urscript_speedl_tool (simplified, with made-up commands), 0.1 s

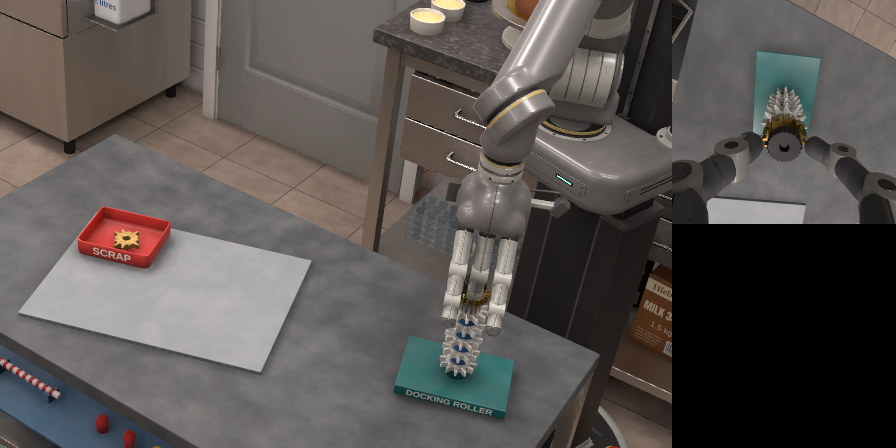R 296 945 1251, 0 100 0, -19 0 -98, 39, tips 0 -32 176, 30 123 159, 0 30 178, -30 124 157. Camera 1154, 6 57 82, 100 -10 0

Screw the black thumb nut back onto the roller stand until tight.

speedl(in_tool([0.000, 0.000, 0.000, -0.01, -0.01, -1.97]), a=5)
rq_move(190)
set_thumb([0.000, 0.000, 0.000])
set_index([0.000, 0.000, 0.000])
set_middle([0.000, 0.000, 0.000])
set_ring([0.000, 0.000, 0.000])
